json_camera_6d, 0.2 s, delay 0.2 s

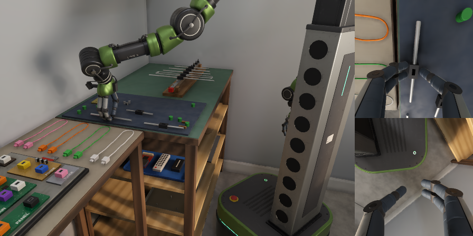R 619 92 1472, -7 86 51, -58 -45 68, 30, tips 0 -24 146, 12 23 147, -12 23 147. L -261 -13 1052, 0 90 43, 33 -41 85, 24, tips 0 21 146, 12 -20 147, -12 -20 147. Base. Camera 1260, 0 -91 -42
{"right": {"position": [0.619, 0.092, 1.472], "rotation": [-0.808, 0.248, -0.534, -0.585, -0.450, 0.675], "gripper": 0.030, "thumb": [0.000, -0.024, 0.146], "index": [0.012, 0.023, 0.147], "middle": [-0.012, 0.023, 0.147]}, "left": {"position": [-0.261, -0.013, 1.052], "rotation": [-0.943, -0.141, 0.301, 0.332, -0.406, 0.851], "gripper": 0.024, "thumb": [0.000, 0.021, 0.146], "index": [0.012, -0.020, 0.147], "middle": [-0.012, -0.020, 0.147]}, "base": [0.000, 0.000, 0.000]}

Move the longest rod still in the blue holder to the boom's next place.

{"right": {"position": [0.619, 0.092, 1.472], "rotation": [-0.808, 0.248, -0.534, -0.585, -0.450, 0.675], "gripper": 0.030, "thumb": [0.000, -0.024, 0.146], "index": [0.012, 0.023, 0.147], "middle": [-0.012, 0.023, 0.147]}, "left": {"position": [-0.261, -0.013, 1.053], "rotation": [-0.943, -0.141, 0.301, 0.333, -0.406, 0.851], "gripper": 0.000, "thumb": [0.000, 0.015, 0.146], "index": [0.012, -0.011, 0.147], "middle": [-0.012, -0.009, 0.146]}, "base": [0.000, 0.000, 0.000]}
